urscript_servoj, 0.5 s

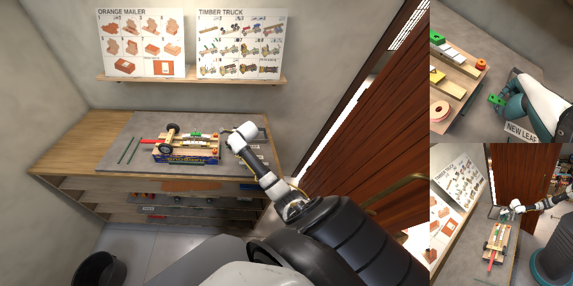R joints 8 31 98 14 -72 42, 491 -429 79, 8 13 -99, 82 -57 -1, 5, tips 16 33 124, 16 61 126, 7 45 63, -10 43 56, -22 41 51. Torso joints 445. Base. Head -33 46. Camera 60 -48 689, 59 -37 -72, -54 -84 0
servoj([0.1460, 0.5379, 1.7093, 0.2507, -1.2499, 0.7376])
rq_move(242)
set_thumb([0.016, 0.033, 0.124])
set_index([0.016, 0.061, 0.126])
set_middle([0.007, 0.045, 0.063])
set_ring([-0.010, 0.043, 0.056])
set_little([-0.022, 0.041, 0.051])
set_torso([0.445])
set_base([0.000, 0.000, 0.0000])
set_head([-0.5673, 0.8004])

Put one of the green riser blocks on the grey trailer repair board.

servoj([0.1300, 0.4828, 1.6074, 0.2005, -1.1338, 0.7145])
rq_move(255)
set_thumb([0.017, 0.045, 0.120])
set_index([0.018, 0.050, 0.122])
set_middle([0.007, 0.045, 0.062])
set_ring([-0.010, 0.043, 0.055])
set_little([-0.021, 0.041, 0.052])
set_base([0.000, 0.000, -0.0001])
